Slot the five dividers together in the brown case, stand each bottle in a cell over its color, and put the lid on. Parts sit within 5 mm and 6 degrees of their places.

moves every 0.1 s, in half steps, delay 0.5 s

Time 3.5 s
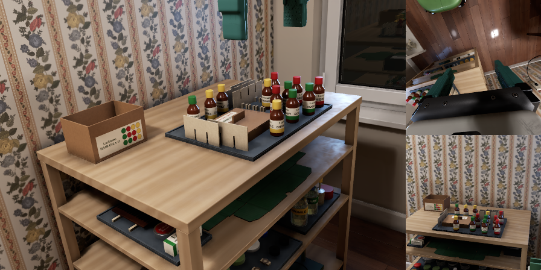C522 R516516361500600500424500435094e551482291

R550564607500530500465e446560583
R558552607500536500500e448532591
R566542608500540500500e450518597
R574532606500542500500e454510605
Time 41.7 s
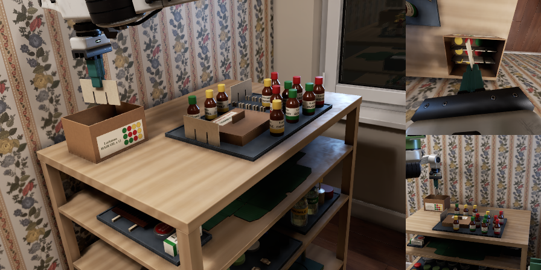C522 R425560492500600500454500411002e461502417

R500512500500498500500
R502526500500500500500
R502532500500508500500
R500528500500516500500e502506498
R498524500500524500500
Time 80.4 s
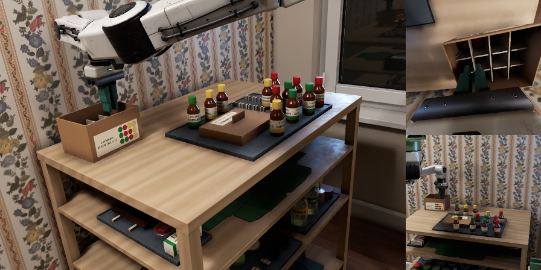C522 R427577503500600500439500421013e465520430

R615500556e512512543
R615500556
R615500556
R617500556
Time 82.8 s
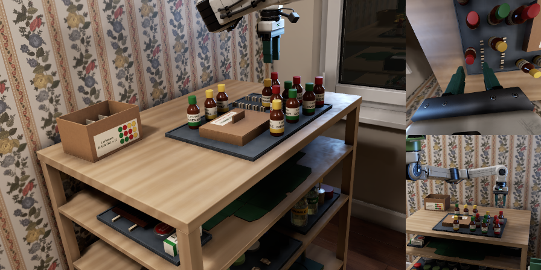C522 R553568564500600500439500421042e508517494

hold
hold
R500512498
R500524498
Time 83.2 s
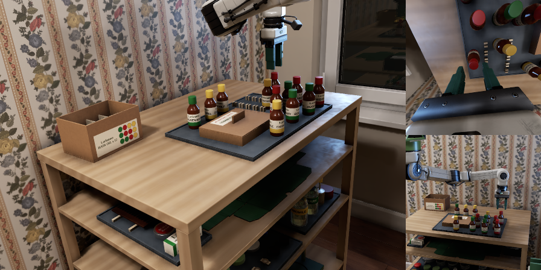C522 R555573565500600500439500421042e511520495

R500530498
R500528500
R500528500
R500526500
R500516500
hold
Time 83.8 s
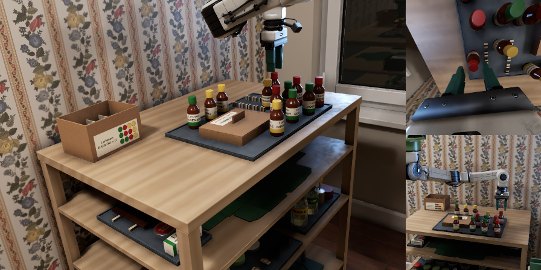C522 R555575565500600500439500421042e511521495

hold
R500498498500502500460
R500500498500502500460
R500500500500500500460
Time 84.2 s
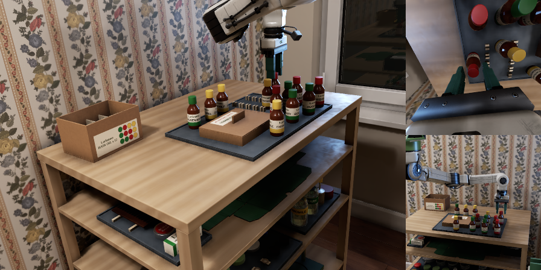C522 R555581565500600500439500421042e512524494

hold
hold
R500498500500500500467
hold
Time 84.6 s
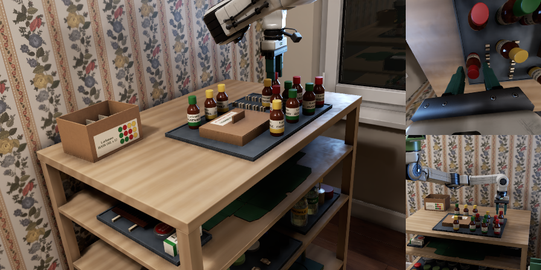C522 R555582565500600500439500421042e512525494

hold
hold
hold
hold
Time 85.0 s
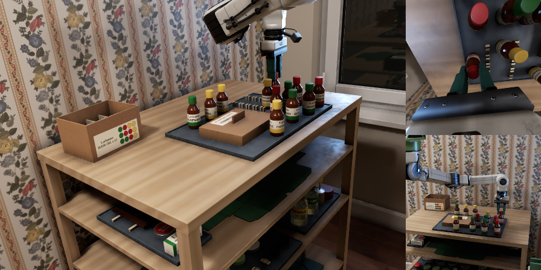C522 R555582565500600500439500421024e512525494

hold
R500472498e491480502
R500444498
R500414500
R500398500
R495390497
R485394491e481446502
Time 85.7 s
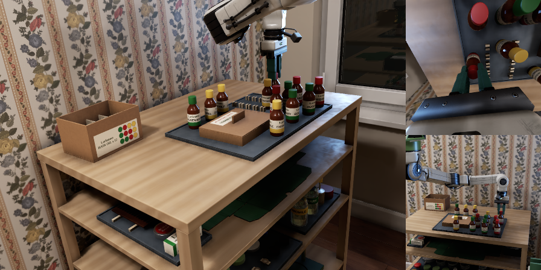C522 R555582565500600500439500421023e512525494

R457416479e458452485
R429440465e433454466
R411470456e420462451
R405488453e420476441
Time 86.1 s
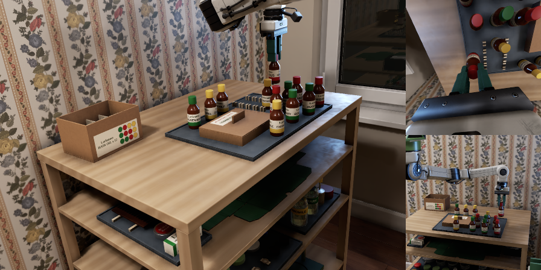C522 R555563564500600500439500421023e510517495

R404500452e425488436
R402500450
R402500450
R403498452
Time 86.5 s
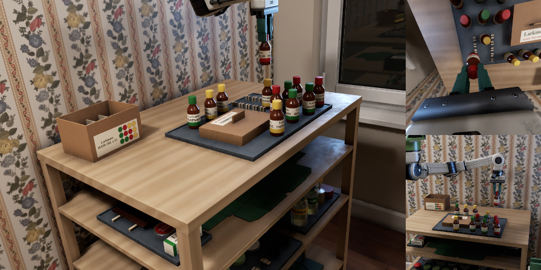C522 R544548559500600500439500421023e502507493

R403498452e449500431
R402498452e449476429
R402498450e452474425
R404498452e461486431
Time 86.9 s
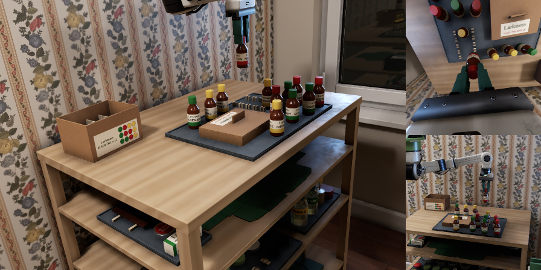C522 R524548549500600500439500421023e486504480

R404500452e467496432
R402500452e471496433
R402498450
R404498450
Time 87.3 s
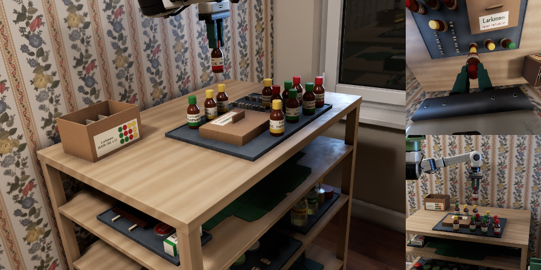C522 R503548539500600500439500421023e475503465

R404498452
R402500452
R402498452e488492449
R404498450e489488451
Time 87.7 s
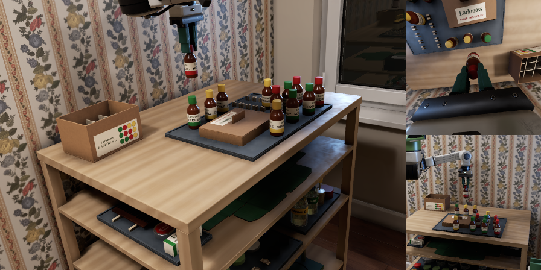C522 R483548529500600500439500421023e467501450

R404498452e492490458
R404500452e495496466
R404498452e496490471
R405498453
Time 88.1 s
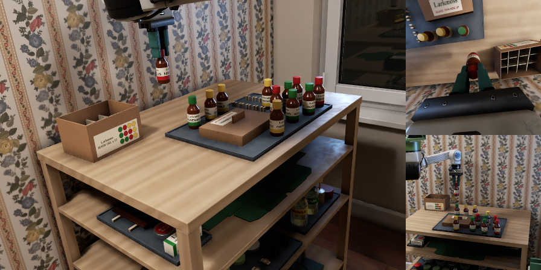C522 R462548518500600500439500421023e463502438

R420500460
R437504467
R458514477
R470524486
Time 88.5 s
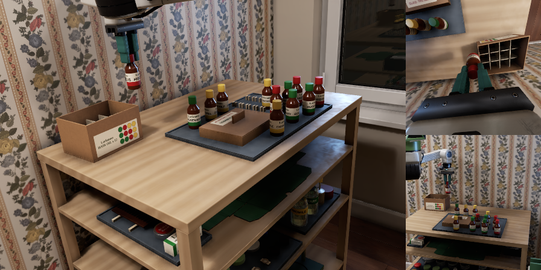C522 R442548508501600500439500421023e462500429

R483530493
R493530496
R498520500
hold
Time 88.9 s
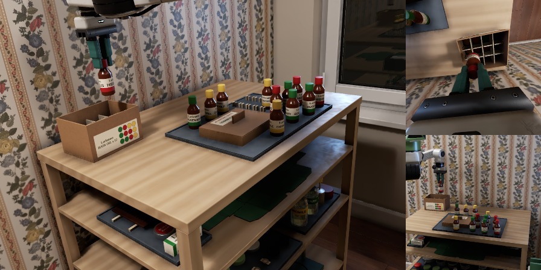C522 R426549500500600500439500421023e461499426

hold
hold
hold
R502516498
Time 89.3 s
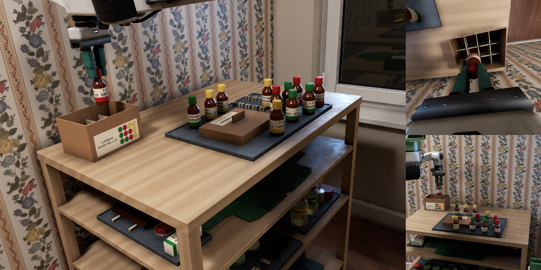C522 R423555499500600500439500421023e461502426

R503536496
R502548498e503520495
R502546500
R500542500
R500542500
R502548500
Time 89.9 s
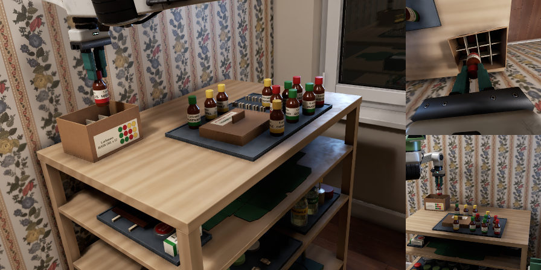C522 R423556499500600500439500421023e461503426

R502556500
R500556500
R500546500
R500534500
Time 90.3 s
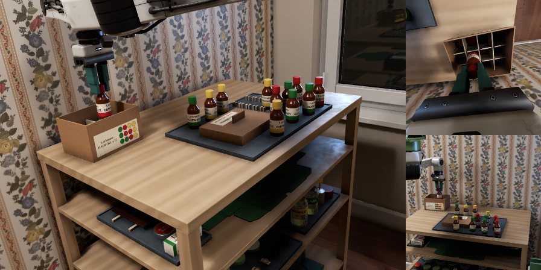C522 R423566499500600500439500421023e462508426

R500524500
R500512498
hold
hold
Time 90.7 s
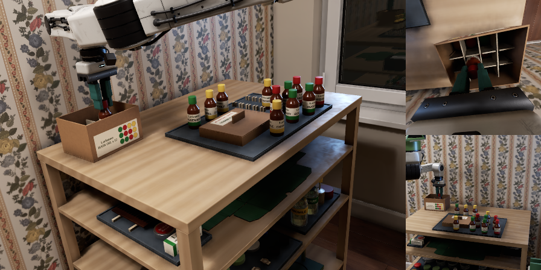C522 R423578499500600500439500421023e463514426

hold
R500500500500500500510
R500500500500500500507
hold
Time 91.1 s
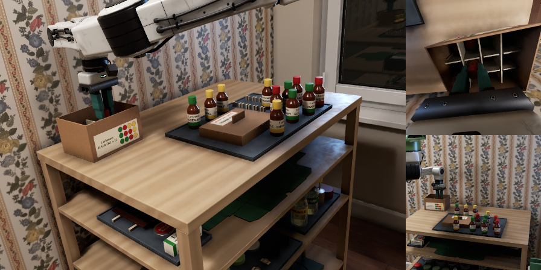C522 R424583499500600500439500421023e464517427

hold
hold
R500498500
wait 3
R500472500e495480495
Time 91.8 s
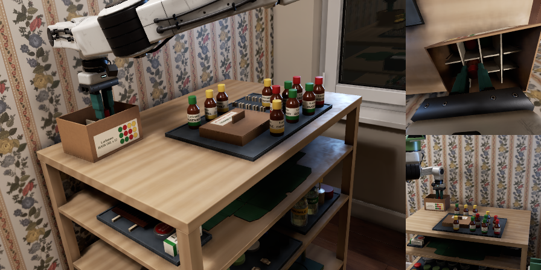C522 R423583499500600500439500421028e464517427

R504442501e492464490
R523416507
R550412516500500500512
R582440527
R609476534e498496498
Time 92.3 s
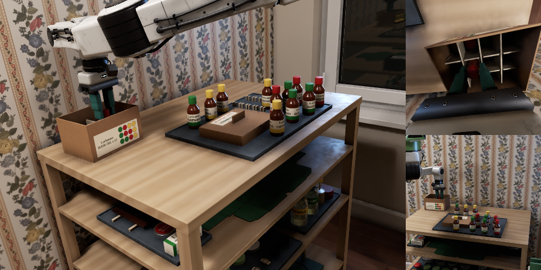C522 R424583499500600500439500421030e464517427

R625498539
R627500540
R627502540
R627502540e507512536
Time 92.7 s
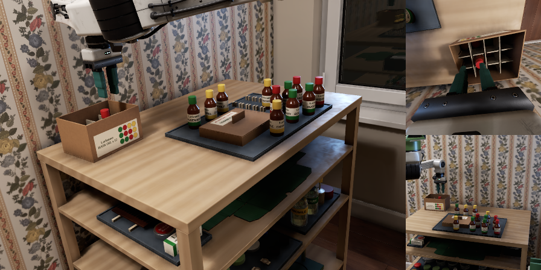C522 R430566501499600500439500421030e462509425

R627500540e509508547
R627500540e512508553
R625500539e516510562
R625500539e519510567
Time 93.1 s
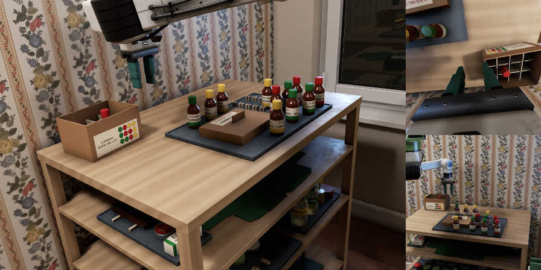C522 R456565509499600500439500421042e462510426

R625500539e524512572
R627500540e531510580
R625498539e536508583
R625498539e542504586
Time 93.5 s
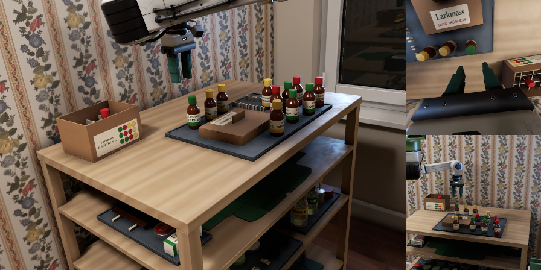C522 R482566517499600500439500421042e464513435

R625500539e550504587
R627500540e558504589
R625500539e566504589
R625500539e571500585
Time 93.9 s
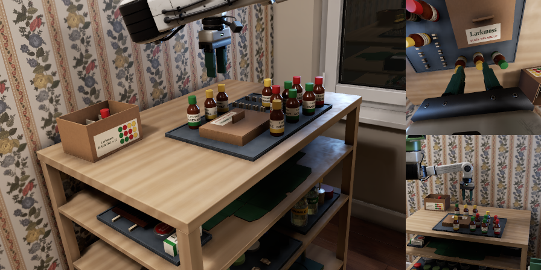C522 R508566525499600500439500421042e469515450

R623500539e577498583
R619500538e579496575
R598502532
R573504523
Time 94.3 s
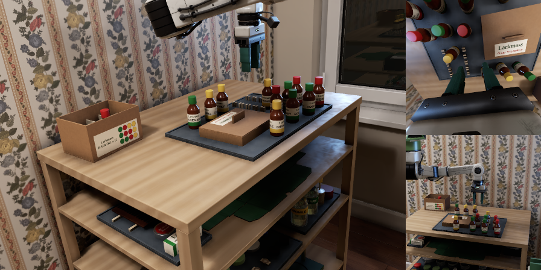C522 R534566534500600500439500421042e480515469

R548514516
R533524511
R517532505
R510532502
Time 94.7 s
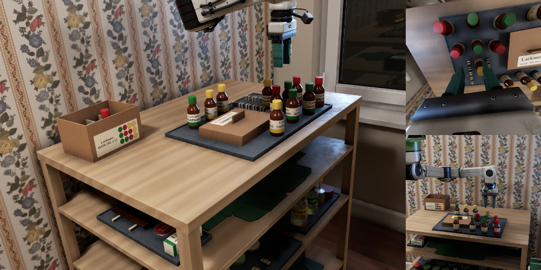C522 R559566542500600500439500421042e496515486

R504520501
hold
hold
hold
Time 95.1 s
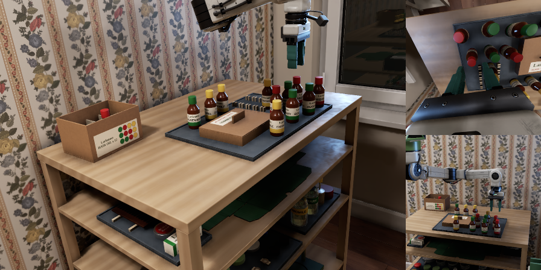C522 R569570545500600500439500421042e505516493

hold
R498518500
R498536502
R498544502
R500536500e503514496
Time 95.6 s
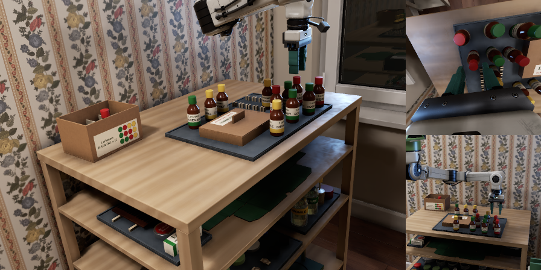C522 R570573545500600500439500421042e506519492

R500522498e500506498
R500508500
hold
R500500500500500500460
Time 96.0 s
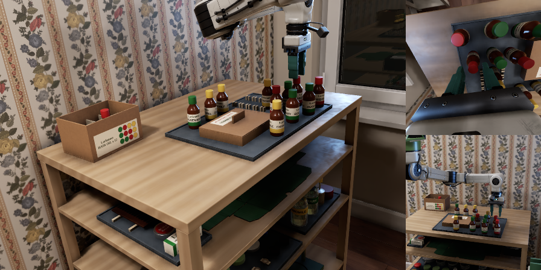C522 R569578545500600500439500421042e506521492

R500498500500500500460
R500500500500500500460
hold
hold
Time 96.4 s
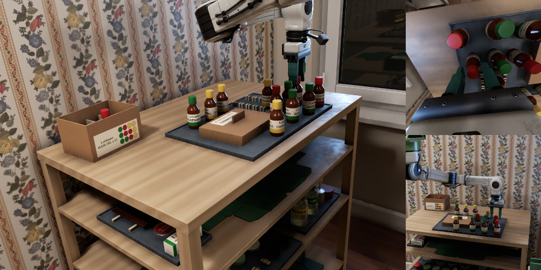C522 R569582545500600500439500421042e507523491

R500498500500500500466
hold
hold
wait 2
R500472500
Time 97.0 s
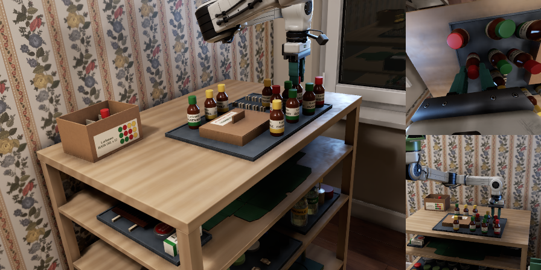C522 R569582545500600500439500421025e507523491

R500442500
R500412500e494456511
R500396498e493444513
R493388496e490440510
R481394492e481438502
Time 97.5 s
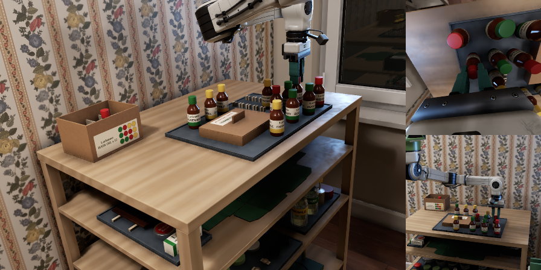C522 R569582545500600500439500421023e507523491

R453418482e456434483
R424444473e434452460
R403474464e424482442
R398492461e425500434
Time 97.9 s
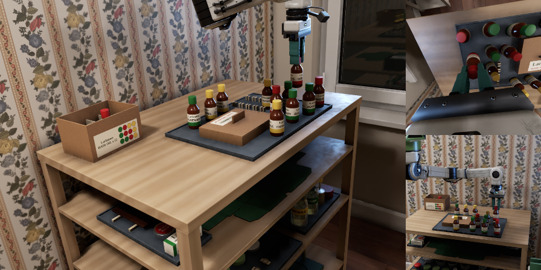C522 R569563545500600500439500421023e505515493

R396500461e430502431
R395500463e430498423
R395498463e433476419
R395498463e439470418
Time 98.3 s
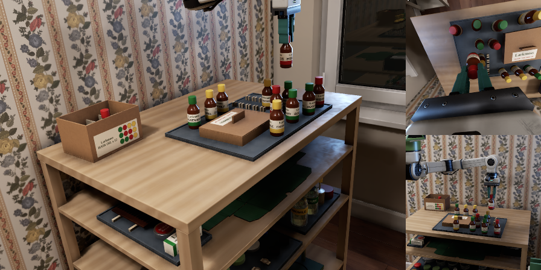C522 R557548541500600501439500421023e497503490

R395498463
R395498463
R395498463
R395498463e465498420
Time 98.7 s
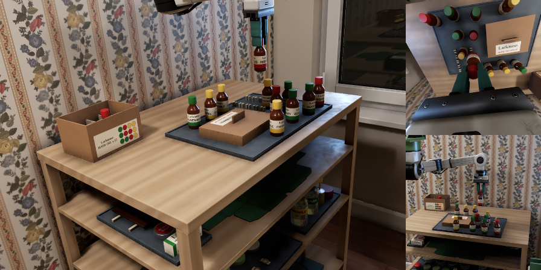C522 R536548533500600500439500421023e482503475

R396498461e471494423
R396498461e476498426
R395500463e480498429
R395500463e484494436
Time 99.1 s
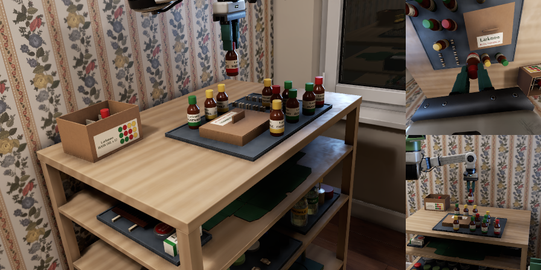C522 R514548525500600500439500421023e470500458

R395498463
R397496463
R397500463
R395498463e495492454
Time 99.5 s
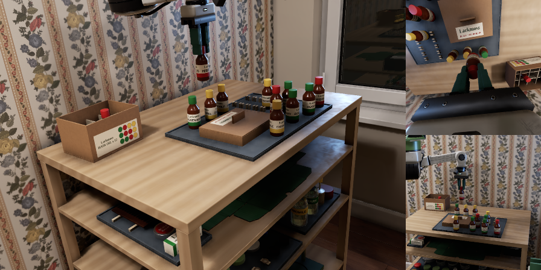C522 R492548517500600500439500421023e464500442

R396498461e496488458
R396498461
R397500463
R397498463
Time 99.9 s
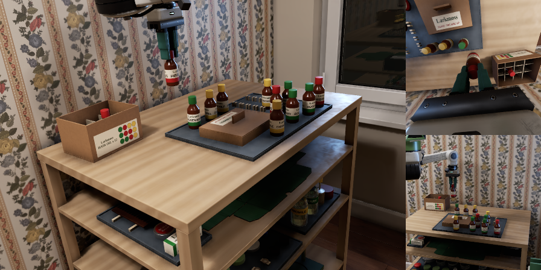C522 R470548509500600500439500421023e461499429

R397498463
R399500464
R414502469
R436504475
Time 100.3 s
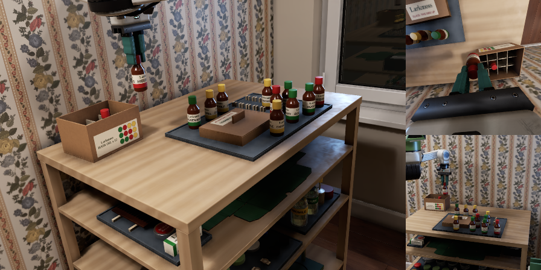C522 R448548501500600500439500421023e461498421

R454514485e501496504
R469524490e501502504
R483530495e502510502
R493532496e499514504
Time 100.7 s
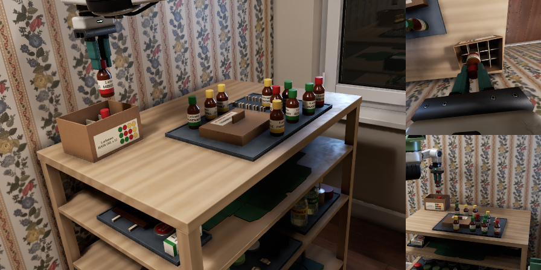C522 R426548493500600500439500421023e460498419

R496520499
hold
hold
hold
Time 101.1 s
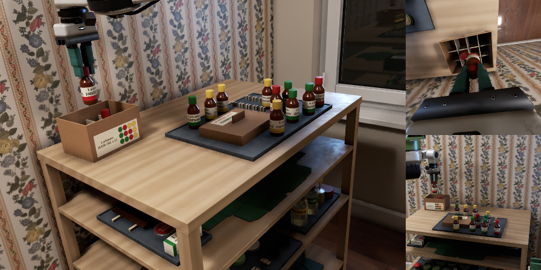C522 R417552490500600500439500421023e461497420

hold
R502516500
R504536501
R502548500
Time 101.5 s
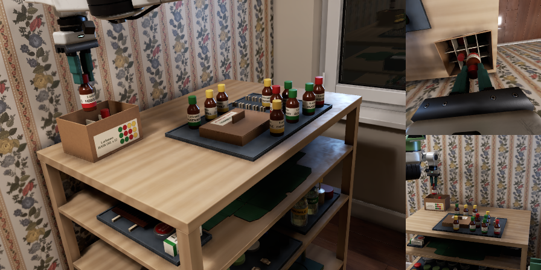C522 R416555490500600500439500421023e461500420

R502546500
R500542500
R500540500
R500546500
R502556500e502524509
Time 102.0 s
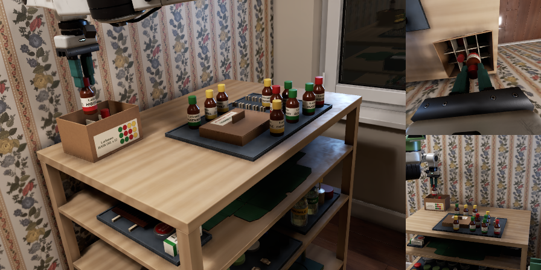C522 R417559490500600500439500421023e461502420

R502558500
R500548498
R500536498
R500522500
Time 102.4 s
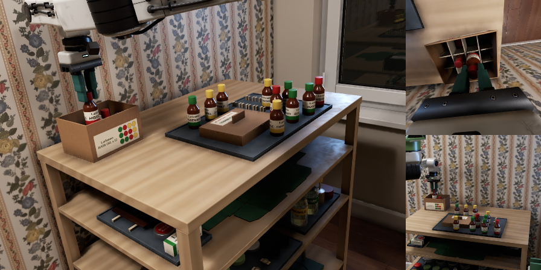C522 R417568490500600500439500421023e461507421

R500512500
hold
hold
R500500500500500500510
